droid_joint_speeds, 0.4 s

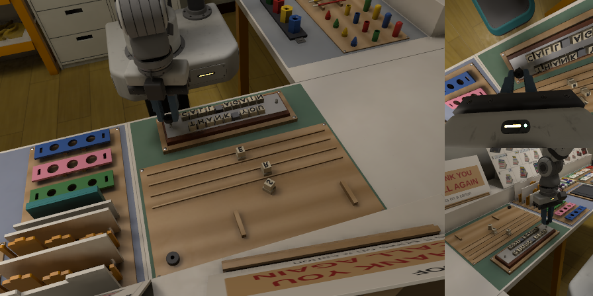R joints 2 8 140 0 32 -163, 382 -11 861, 0 0 -100, 33 94 0, 20. Torso joints 415. Camera 921 -12 1349, -64 13 -75, 27 96 -6

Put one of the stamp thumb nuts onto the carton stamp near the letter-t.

[0.00, 0.02, 0.00, 0.00, -0.02, -0.01, 1.00, 0.000]
